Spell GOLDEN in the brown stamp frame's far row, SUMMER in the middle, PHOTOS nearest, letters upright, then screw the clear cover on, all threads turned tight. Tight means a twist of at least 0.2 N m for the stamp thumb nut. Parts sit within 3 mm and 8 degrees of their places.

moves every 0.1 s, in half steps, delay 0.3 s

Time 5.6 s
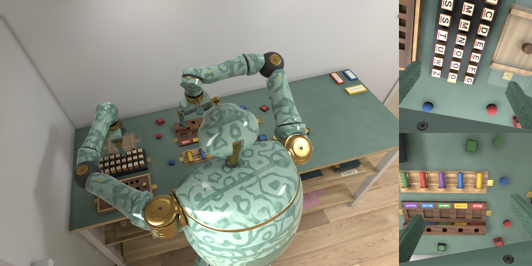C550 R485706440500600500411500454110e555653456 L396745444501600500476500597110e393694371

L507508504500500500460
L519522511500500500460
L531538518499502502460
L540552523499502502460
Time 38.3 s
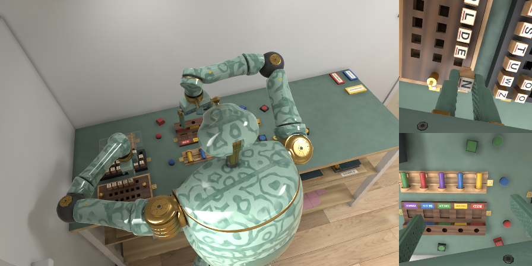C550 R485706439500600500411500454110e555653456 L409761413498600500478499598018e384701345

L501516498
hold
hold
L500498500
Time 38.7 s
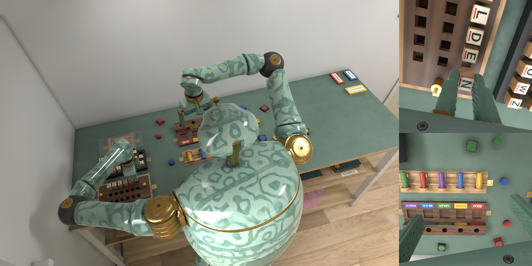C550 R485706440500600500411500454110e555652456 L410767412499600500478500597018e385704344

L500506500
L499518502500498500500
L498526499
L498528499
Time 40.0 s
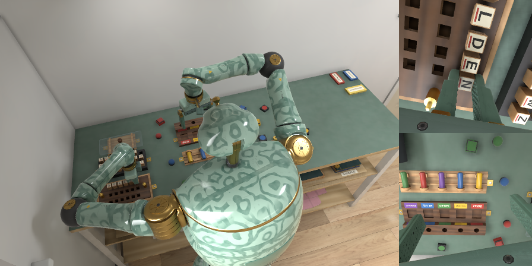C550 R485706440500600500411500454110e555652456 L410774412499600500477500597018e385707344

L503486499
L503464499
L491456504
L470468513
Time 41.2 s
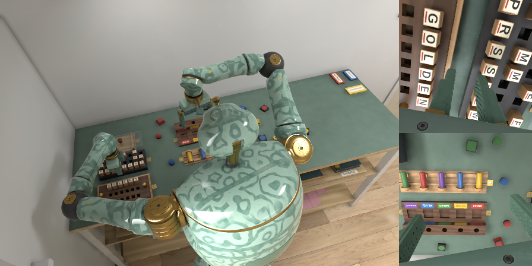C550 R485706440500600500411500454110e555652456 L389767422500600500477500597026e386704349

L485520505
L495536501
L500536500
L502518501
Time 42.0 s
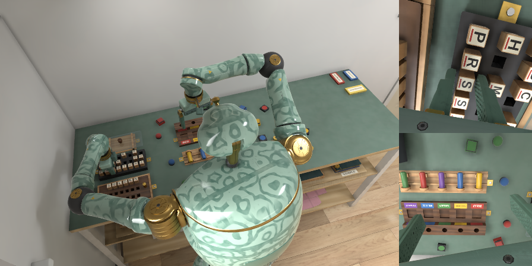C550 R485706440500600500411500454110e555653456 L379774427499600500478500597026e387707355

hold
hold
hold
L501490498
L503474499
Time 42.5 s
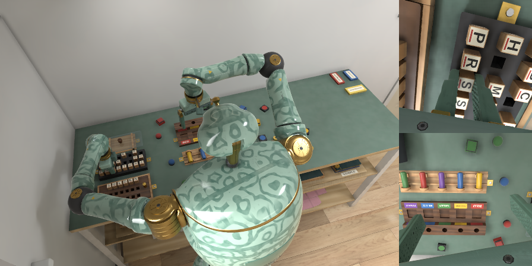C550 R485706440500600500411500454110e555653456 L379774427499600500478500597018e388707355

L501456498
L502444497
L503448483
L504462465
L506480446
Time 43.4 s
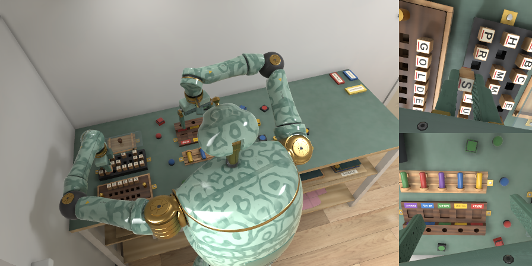C550 R485706440500600500411500454110e555653456 L380761422499600501478499598018e385701347

L506502432
L504506449
L502514469
L502524485
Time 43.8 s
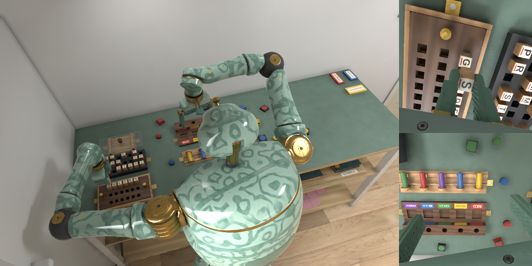C550 R485706440500600500411500454110e555653456 L381761405499600501478499597018e383700330

L501534494
L499532497
hold
L502502501
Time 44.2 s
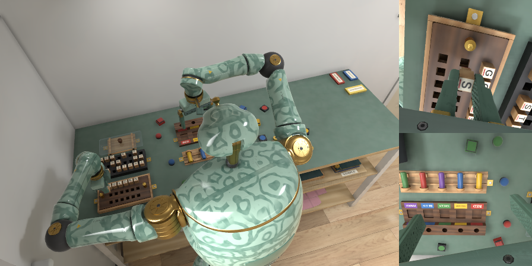C550 R485706439500600500411500454110e555653456 L382763396499600500478499597018e384700323

hold
hold
L500510500
L500522500
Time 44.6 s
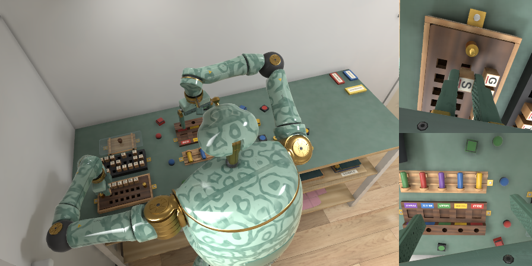C550 R485706440500600500411500454110e555653456 L381768395500600500478500597018e384701323

L500528500
L500524500
L501514498
L501504498
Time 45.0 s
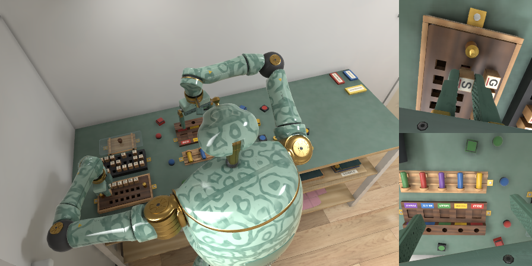C550 R485706440500600500411500454110e555653456 L382770396500600500478500597018e384702324

hold
hold
L500498500500500500510
L500498500500500500508
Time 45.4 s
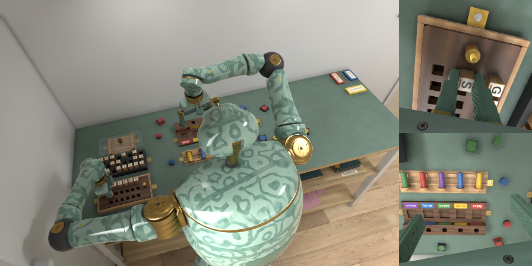C550 R485706440500600500411500454110e555653456 L382774396500600500478500597018e384703324

hold
hold
L500486500
L500464500
L509458512
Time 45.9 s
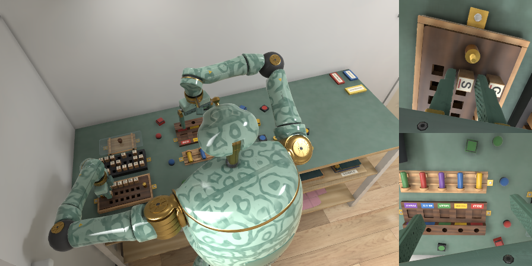C550 R485706440500600500411500454110e555653456 L382774396500600500478500597026e384703324

L520470534e497494530
L532486562e496500560
L542496584e499508582
L548500594e505512595
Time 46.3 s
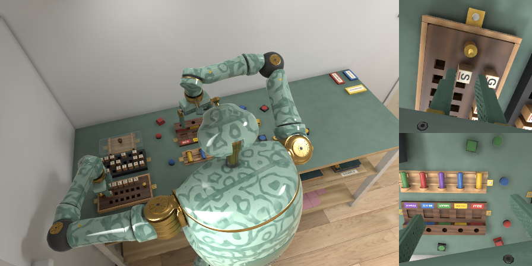C550 R485706439500600500411500454110e555653456 L382768397499600501478499597026e384701324

L548500597e511508601
L545500590e516508592
L540500578
L529502558
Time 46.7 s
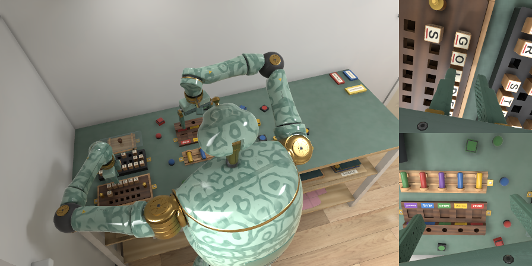C550 R485706440500600500411500454110e555652456 L389767410500600500478500598026e384703341

L518508533
L508522514
L502536504
L500536500
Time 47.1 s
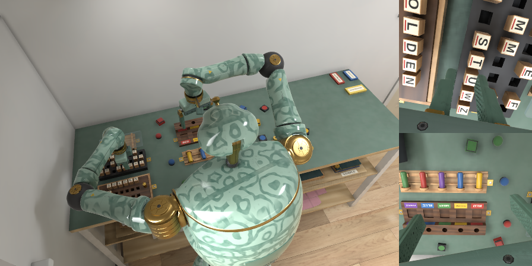C550 R485706440500600500411500454110e555653456 L399767430499600500478500597026e388704358

hold
hold
L501498498
hold
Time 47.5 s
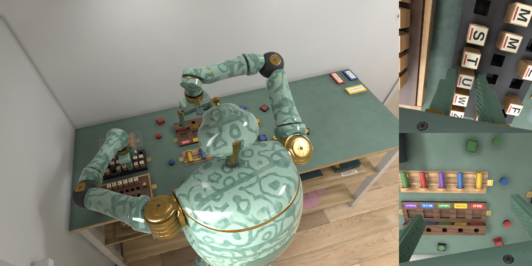C550 R485706440500600500411500454110e555653456 L400774432499600500478500598026e389707360

L500500500499500502485
hold
hold
hold
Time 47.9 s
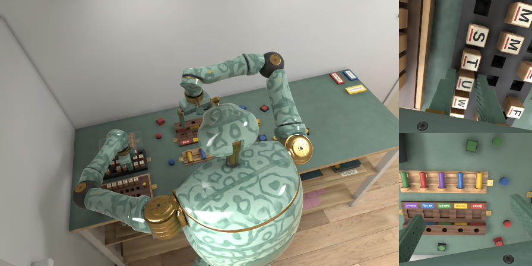C550 R485706440500600500411500454110e555653456 L400774432499600500478500597026e389708360

L501490498
L501474498
L501456498501498498504
L500444496
L497448482500500500500
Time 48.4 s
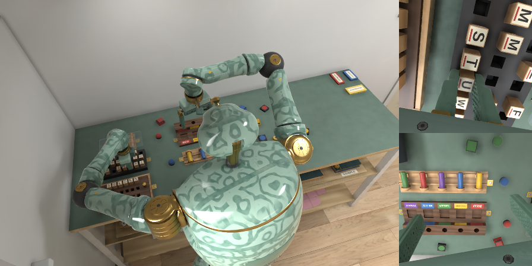C550 R485706440500600500411500454110e555653456 L399774432499600500478500598018e389707361

L490462462
L481480441
L474492421
L471498410
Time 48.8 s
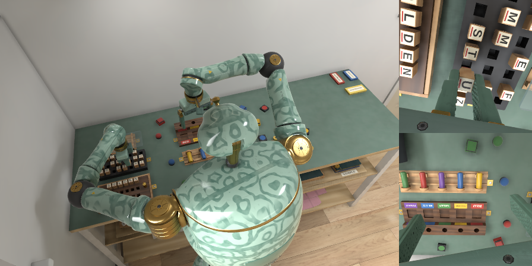C550 R485706440500600500411500454110e555653456 L399763430499600501477499597018e388702358

L471500410
L472502415
L476502424
L482504443
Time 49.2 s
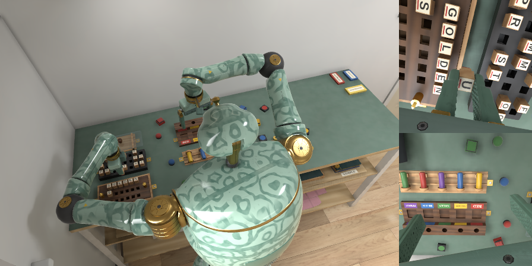C550 R485706440500600500411500454110e555653456 L394761415499600501477499597018e384700342

L488512465
L494524483
L499536495
L501532498
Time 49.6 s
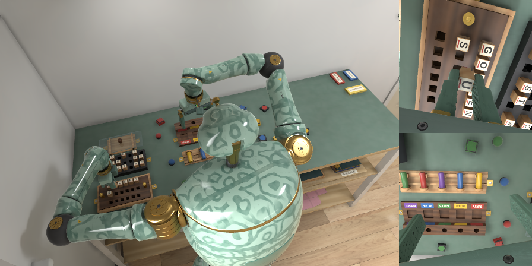C550 R485706439500600500411500454110e555653456 L389761399499600501477499597018e384699326

hold
L500502500
hold
hold
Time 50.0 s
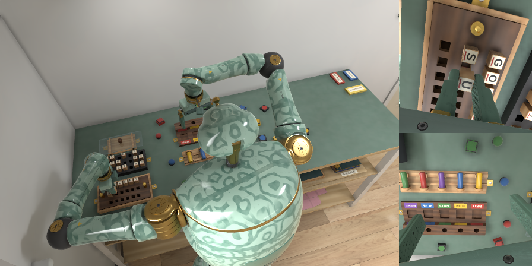C550 R485706440500600500411500454110e555653456 L388767397499600500477500597018e384701325

L500510500
L500522500
L500528500
L500524500
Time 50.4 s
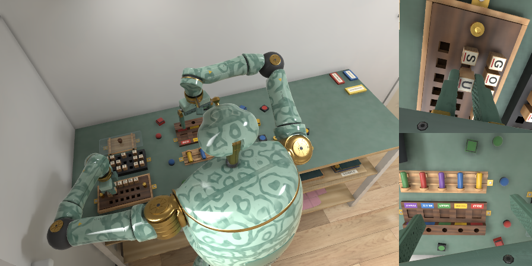C550 R485706440500600500411500454110e555653456 L388769397499600500477499597018e384701325

L501514498
L500504500
hold
hold
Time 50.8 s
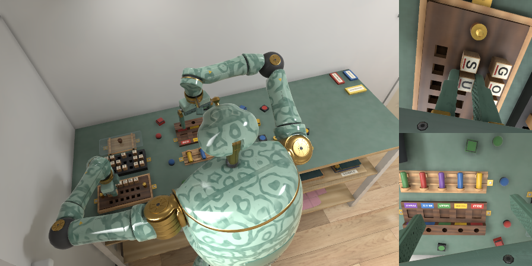C550 R485706440500600500411500454110e555653456 L388774397499600500477500597018e384703326

L501500498500500500510
L501500498500500500508
hold
hold
L500494500
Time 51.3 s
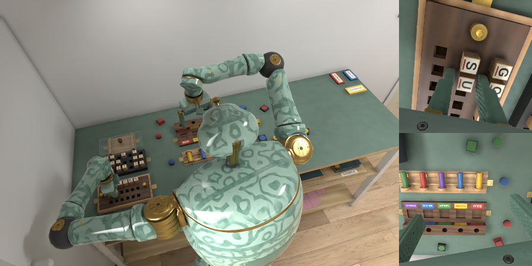C550 R485706440500600500411500454110e555653456 L388774397499600500477500597027e384703326

L500474500
L500456504
L494462527
L489478551
L479492578e499502575
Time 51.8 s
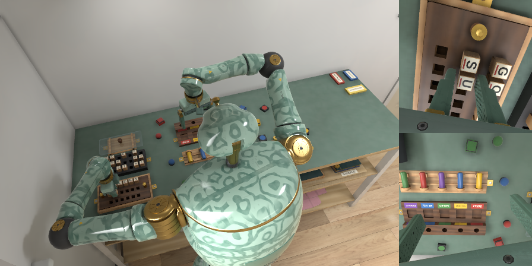C550 R485706440500600500411500454110e555653456 L388772397499600500477500597026e384702326

L473498595
L471498603
L473498600
L476500590
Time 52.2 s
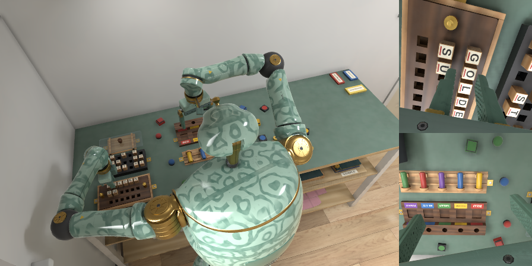C550 R485706439500600500411500454110e555653456 L386767405499600500477500597026e384702335

L481502574
L486506549
L491512527
L496528511
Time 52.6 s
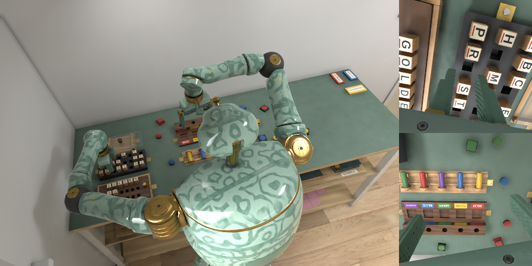C550 R485706440500600500411500454110e555653456 L380767426500600500477500597026e387704356

L499538502
L499528497
hold
hold
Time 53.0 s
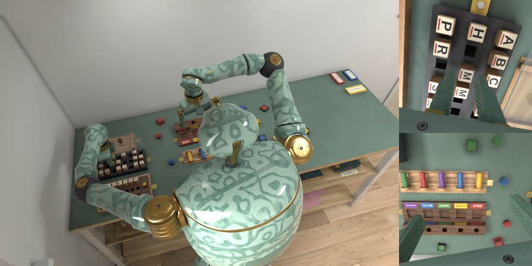C550 R485706440500600500411500454110e555653456 L377769436499600500477500597026e391706365

hold
L500500500500500500485
hold
hold
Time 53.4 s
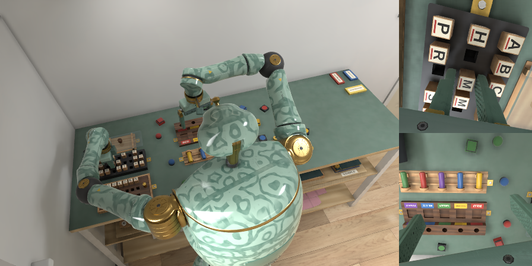C550 R485706440500600500411500454110e555653456 L377774436499600500477500597026e391708365

hold
L501490498
L501474498500500500504
L501458498
L505444496
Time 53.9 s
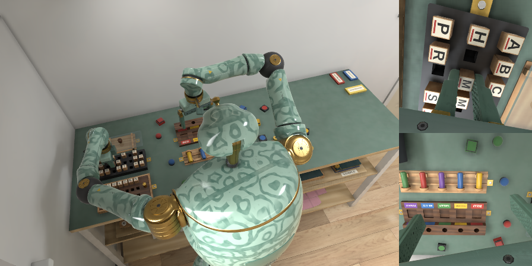C550 R485706440500600500411500454110e555653456 L377774436499600500477500597018e391708365

L510446483
L520462461
L530480436
L539492416e475484414
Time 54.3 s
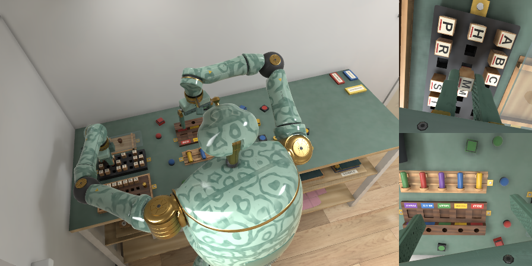C550 R485706440500600500411500454110e555653456 L377766435499600500477499597018e390704363

L545498406
L547500402
L544502407
L538502418
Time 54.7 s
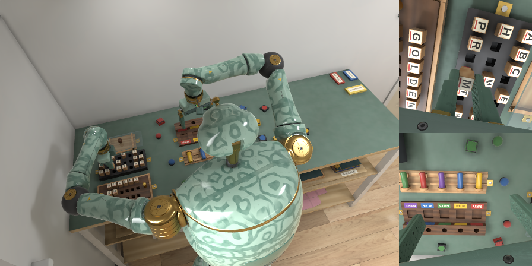C550 R485706440500600500411500454110e555653456 L383761423498600501477499597018e385701350

L529506438
L519514463
L508524482
L502534492
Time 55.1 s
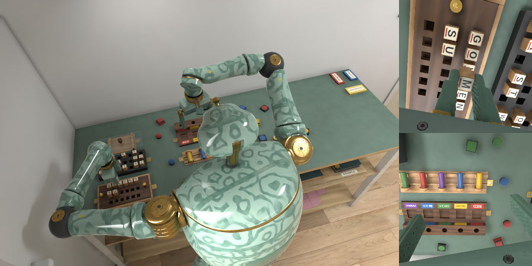C550 R485706439500600500411500454110e555653456 L391761406498600501477499597018e383699331

L501532498
L500516500
hold
hold
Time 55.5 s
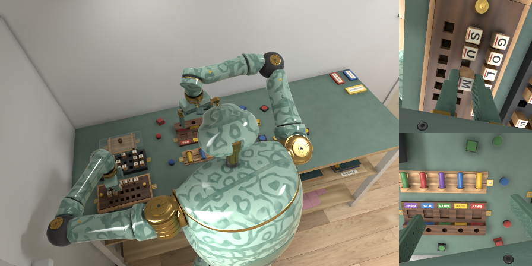C550 R485706440500600500411500454110e555653456 L394766398499600500477500597018e384700327

hold
L500512500
L500524500500498500500
L500528500
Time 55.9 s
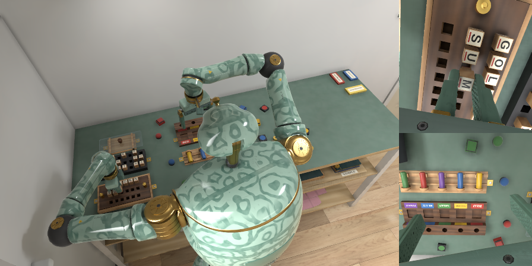C550 R485706440500600500411500454110e555653456 L394768398499600500477500597018e384701327

L500524500
L500514500
hold
hold
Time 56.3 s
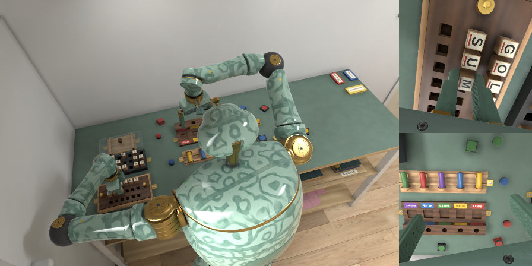C550 R485706440500600500411500454110e555653456 L394773399499600500476500597018e384702328

L501500498500500500510
L501500498500500500508
L501496498
L502476501
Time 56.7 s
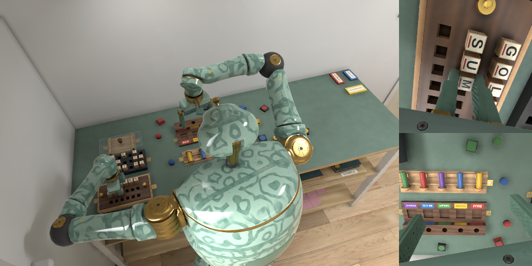C550 R485706440500600500411500454110e555653456 L394774399499600500476500597022e384703328

L500456504
L494460527
L486478552
L480492579
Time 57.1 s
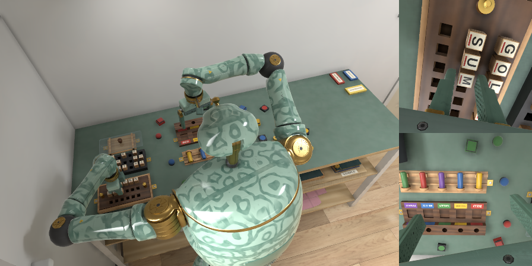C550 R485706440500600500411500454110e555653456 L394771399499600500477500597026e384702328

L476498595e507504589
L474500602502502501500
L475500601
L479500589
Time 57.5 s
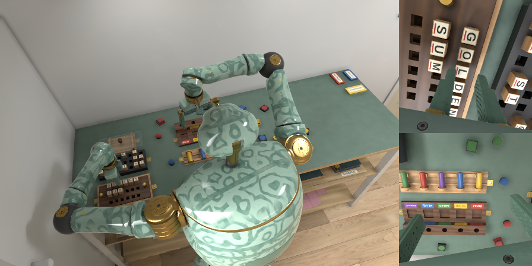C550 R485706440500600500411500454110e555653456 L390767412500600500476500597026e384702337

L482502575
L487506550
L491512527
L494528510
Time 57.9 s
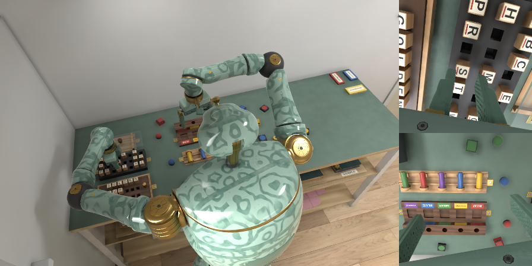C550 R485706440500600500411500454110e555652456 L386767432500600500477500597026e388704357

L498540503
L498528499
L501508498
hold
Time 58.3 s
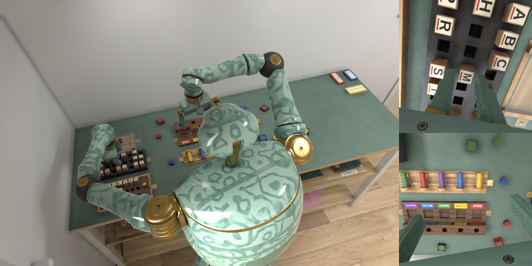C550 R485706439500600500411500454110e555652456 L384770437499600500477500597026e391706365

hold
L500500500500500500485
hold
hold
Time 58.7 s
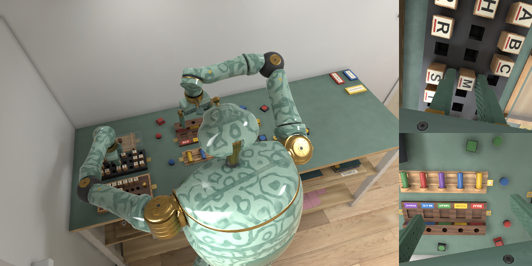C550 R485706440500600500411500454110e555653456 L384774437499600500477499597026e392708365

hold
L501496498
L501482498500500500504
L501466498
L502450497
L505442491
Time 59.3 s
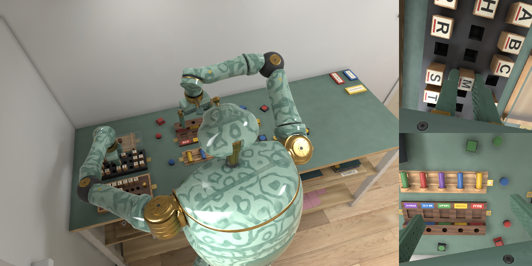C550 R485706440500600500411500454110e555653456 L384774437499600500477499597018e392708365

L514454471
L523470448
L532486424
L538496409e476484413
